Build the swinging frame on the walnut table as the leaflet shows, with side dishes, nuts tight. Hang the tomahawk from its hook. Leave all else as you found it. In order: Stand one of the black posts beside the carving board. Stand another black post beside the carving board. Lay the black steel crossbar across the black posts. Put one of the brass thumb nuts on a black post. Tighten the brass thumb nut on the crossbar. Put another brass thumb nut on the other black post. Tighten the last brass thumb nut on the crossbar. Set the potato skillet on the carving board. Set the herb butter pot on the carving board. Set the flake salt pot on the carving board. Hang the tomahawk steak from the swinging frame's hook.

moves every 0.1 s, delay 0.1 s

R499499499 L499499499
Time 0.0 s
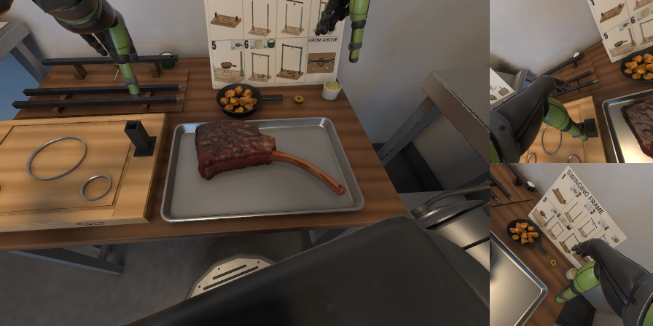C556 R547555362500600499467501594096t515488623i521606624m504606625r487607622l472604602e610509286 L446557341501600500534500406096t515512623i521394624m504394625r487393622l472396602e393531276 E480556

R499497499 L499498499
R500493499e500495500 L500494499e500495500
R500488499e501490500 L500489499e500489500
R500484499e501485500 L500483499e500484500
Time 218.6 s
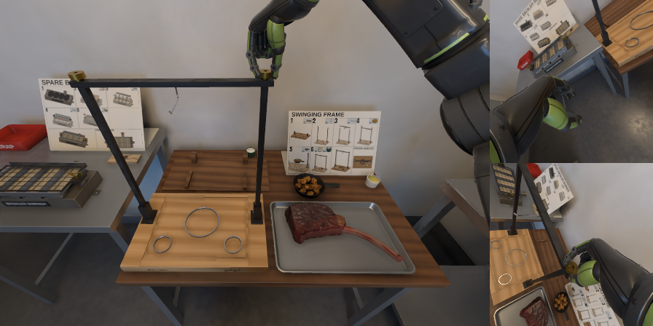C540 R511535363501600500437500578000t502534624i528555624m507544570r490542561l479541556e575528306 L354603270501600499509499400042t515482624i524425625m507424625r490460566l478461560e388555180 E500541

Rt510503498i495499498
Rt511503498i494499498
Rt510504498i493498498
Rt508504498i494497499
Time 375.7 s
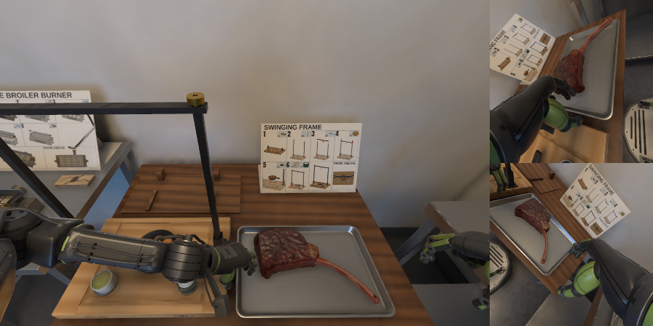C540 R605607287498599488476511596075t515502624i524592625m506592626r490541566l478539559e622541197 L500647309502600497421500439045t515483624i524423625m507423625r490460566l478461560e405581299 E500541

R548491476503512498500e479500467 L525499517504501503500e532497518
R547492476504513499500e480504471 Le512496507
R546492475504513499500e482505475
R547492474504513498500e484507479
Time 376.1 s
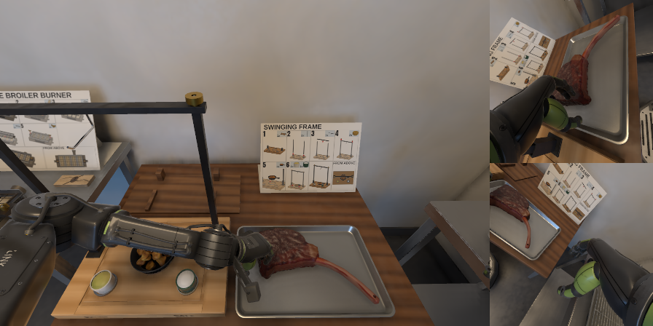C540 R626604277498600494495506600075t515502624i524592625m506592626r490541566l478539559e613541184 L507646314499600500421500439045t515483624i524423625m507423625r490460566l478461560e412580304 E500541

R548493475504513498500 L499499500500500500500
R545495478504512498500
R528497486502507499500 L500499500
R509498495
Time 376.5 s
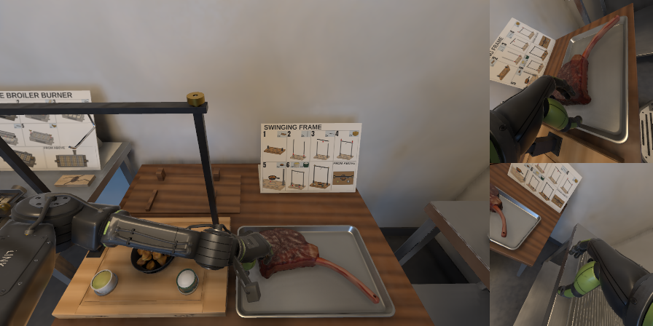C540 R644602268499600500510500599075t515502624i524592625m506592626r490541566l478539559e609545179 L507646314499600500421499439045t515483624i524423625m507423625r490460566l478461560e413580304 E500541

hold
hold
hold
hold
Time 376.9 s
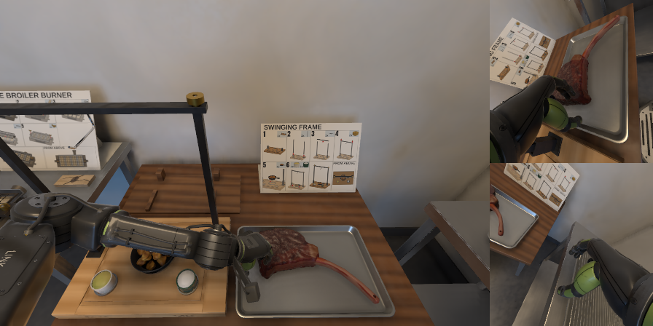C540 R644602268499600499510501599075t515502624i524592625m506592626r490541566l478539559e609544179 L507646314499600500421499439045t515483624i524423625m507423625r490460566l478461560e412580304 E500541

hold
R498499500 L499500499
hold
hold
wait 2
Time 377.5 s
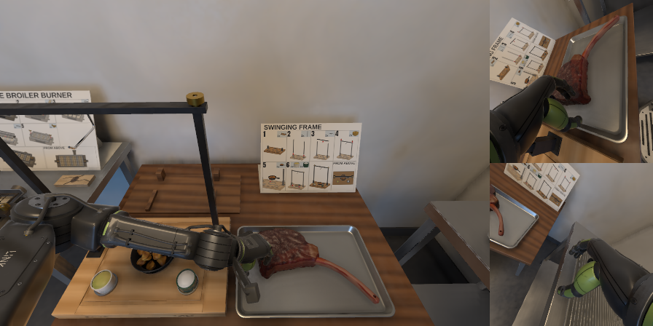C540 R643602268499600499510501599075t515502624i524592625m506592626r490541566l478539559e609544179 L507647314499600500421499439045t515483624i524423625m507423625r490460566l478461560e412580304 E500541

B500498500
B499492500
B498482500
B497472500
B496464500
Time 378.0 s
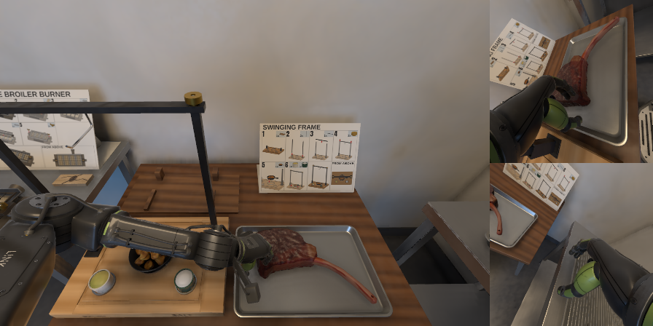C540 R644601268500600499511501599075t515502624i524592625m506592626r490541566l478539559e613544178 L508647314500600500421500439045t515483624i524423625m507423625r490460566l478461560e416580303 E500541

B496457501
B495451501
B495447501
B494444500
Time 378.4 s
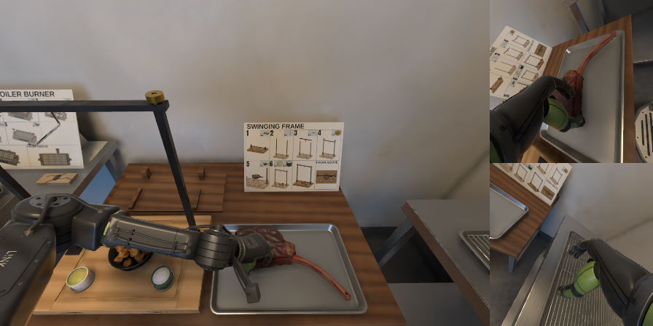C540 R644602268499600499510501599075t515502624i524592625m506592626r490541566l478539559e612544178 L507647314499600500421500439045t515483624i524423625m507423625r490460566l478461560e416580303 E500541

B494443500
B494444501
B495447501
B495451500
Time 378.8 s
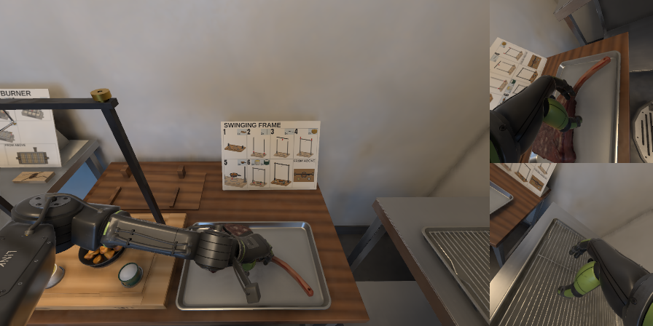C540 R643602268499600499510501599075t515502624i524592625m506592626r490541566l478539559e611544178 L506647314499600500421499439045t515483624i524423625m507423625r490460566l478461560e415580304 E500541

B496457500
B496463501
B497471501
B498480500
